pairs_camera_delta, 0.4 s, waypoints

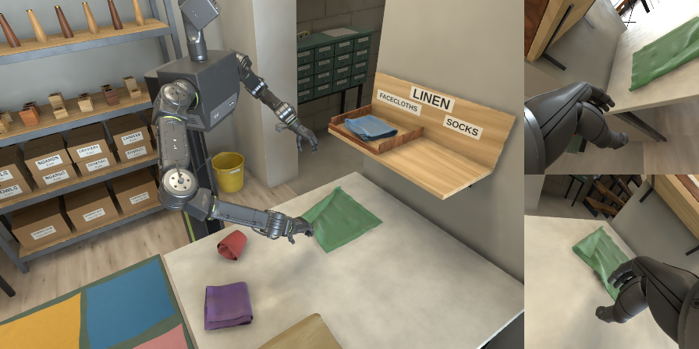R 127 215 1091, 18 74 65, 73 -54 41, 42, tips 12 12 104, 18 67 105, 3 67 105, -10 67 102, -23 69 92. L 203 -112 1428, 18 83 53, -85 -14 51, 48, tips 13 -10 104, 18 -71 105, 3 -71 105, -11 -71 102, -23 -72 92. Base. Camera 907, -8 -81 -58

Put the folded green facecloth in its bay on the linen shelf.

R: position x=+23 y=-1 z=-1 rotation rx=-0.1 ry=+0.1 rz=-0.1 grip=+1 thumb thumb_x=+0 thumb_y=+0 thumb_z=+0 index index_x=+0 index_y=+0 index_z=+0 middle middle_x=+0 middle_y=+0 middle_z=+0 little little_x=+0 little_y=+0 little_z=+0 | L: position x=-7 y=+55 z=-52 rotation rx=+1.6 ry=+5.7 rz=+6.2 grip=-10 thumb thumb_x=+0 thumb_y=-5 thumb_z=+0 index index_x=+0 index_y=+7 index_z=+0 middle middle_x=+0 middle_y=+6 middle_z=+0 ring ring_x=+0 ring_y=+6 ring_z=+0 little little_x=+0 little_y=+6 little_z=+0 | base forward=+0 left=+0 turn_left=+0.0
